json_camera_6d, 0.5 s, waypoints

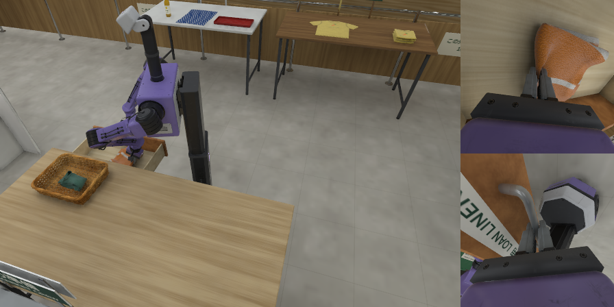R -666 -103 2025, 16 98 9, 25 -13 96, 12. L -625 46 1878, -31 60 73, -90 -44 -3, 9. Base. Camera 2010, -1 -72 -70
{"right": {"position": [-0.666, -0.103, 2.025], "rotation": [-0.954, 0.134, 0.270, 0.253, -0.128, 0.959], "gripper": 0.012}, "left": {"position": [-0.625, 0.046, 1.878], "rotation": [-0.303, 0.668, -0.680, -0.899, -0.436, -0.027], "gripper": 0.009}, "base": [0.000, 0.000, 0.000]}

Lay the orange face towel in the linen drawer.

{"right": {"position": [-0.663, -0.107, 2.030], "rotation": [-0.951, 0.139, 0.275, 0.257, -0.136, 0.957], "gripper": 0.000}, "left": {"position": [-0.611, 0.046, 1.873], "rotation": [-0.303, 0.666, -0.681, -0.901, -0.433, -0.022], "gripper": 0.049}, "base": [0.000, 0.000, 0.000]}
